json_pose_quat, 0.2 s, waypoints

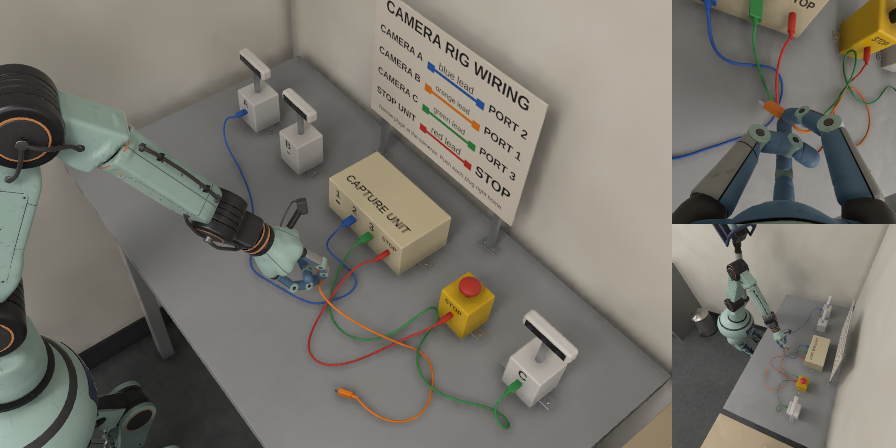R 473 -173 932, 55 -28 -79, -35 -93 9, 12, tips 0 28 103, 7 3 144, -6 3 144. Base. Camera 54 -809 2010, 37 51 -77, 81 -59 0
{"arm": {"position": [0.473, -0.173, 0.932], "rotation": [0.100, 0.934, -0.152, 0.309], "gripper": 0.012, "thumb": [0.000, 0.028, 0.103], "index": [0.007, 0.003, 0.144], "middle": [-0.006, 0.003, 0.144]}, "base": [0.000, 0.000, 0.000]}

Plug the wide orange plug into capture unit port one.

{"arm": {"position": [0.484, -0.138, 0.933], "rotation": [0.165, 0.885, -0.223, 0.375], "gripper": 0.016, "thumb": [0.000, 0.028, 0.102], "index": [-0.009, -0.005, 0.134], "middle": [0.009, -0.007, 0.134]}}
